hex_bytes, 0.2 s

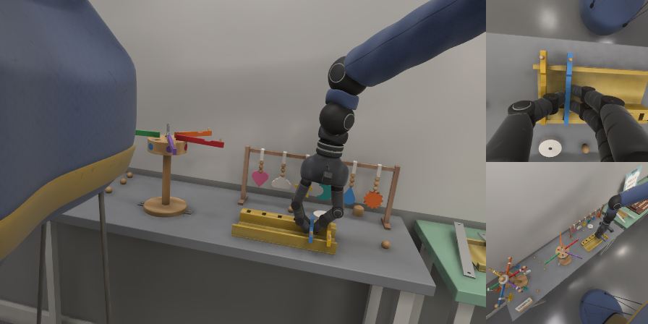R 203 358 812, -7 100 2, -97 -7 22, 2, tips 0 -12 176, 15 12 178, -15 13 178. Base. Camera 404, 2 26 97, 100 -9 0

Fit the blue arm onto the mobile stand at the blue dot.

800800800800800800FFF80082E7E08007CE7E08007C87E1800800800
